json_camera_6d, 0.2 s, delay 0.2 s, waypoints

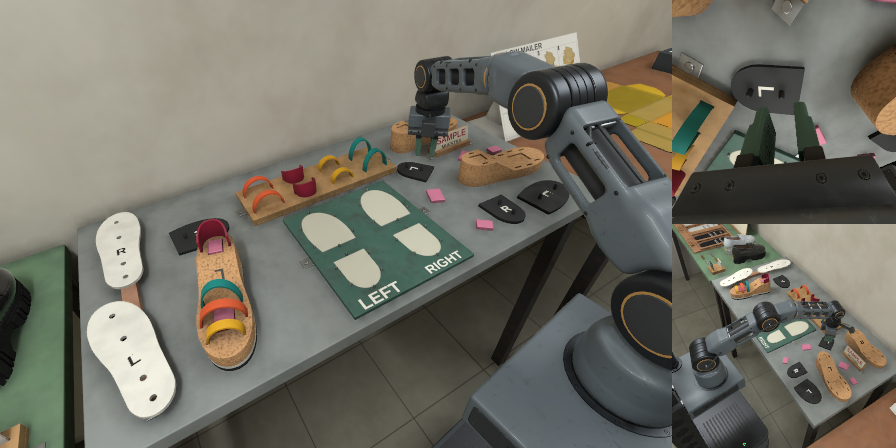R 231 -195 937, 5 75 65, 97 10 -20, 24. Base. Camera 555, -5 -75 -66
{"arm": {"position": [0.231, -0.195, 0.937], "rotation": [0.217, -0.648, 0.730, 0.975, 0.105, -0.196], "gripper": 0.024}, "base": [0.000, 0.000, 0.000]}

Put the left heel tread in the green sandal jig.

{"arm": {"position": [0.231, -0.168, 0.962], "rotation": [0.210, -0.645, 0.735, 0.976, 0.099, -0.192], "gripper": 0.024}, "base": [0.000, 0.000, 0.000]}
